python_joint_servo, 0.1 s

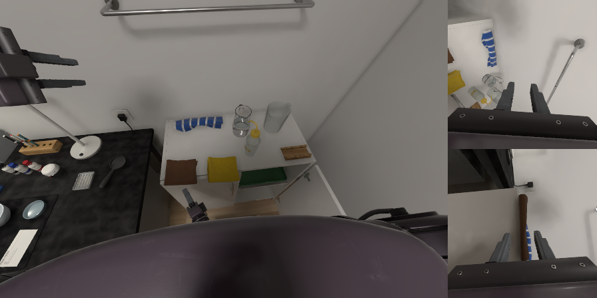R joints 1 0 -90 57 67 13 -59, 339 140 355, 90 43 0, 0 0 100, 42. L joints 93 96 -53 131 -62 12 36, 471 283 857, 76 -38 -53, 57 0 82, 29. Torso joints 791. Base. Camera 122 -5 1040, 54 -6 -84, -11 -99 0
right.servo_j([0.020, -0.004, -1.567, 0.989, 1.173, 0.225, -1.036])
right.gripper.move(0.042)
left.servo_j([1.623, 1.680, -0.922, 2.282, -1.090, 0.211, 0.633])
left.gripper.move(0.029)
torso.move(0.791)
base.move(0.000, 0.000, 0.000)

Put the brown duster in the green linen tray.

right.servo_j([0.031, -0.015, -1.558, 0.976, 1.160, 0.222, -1.033])
left.servo_j([1.622, 1.680, -0.923, 2.282, -1.090, 0.211, 0.632])
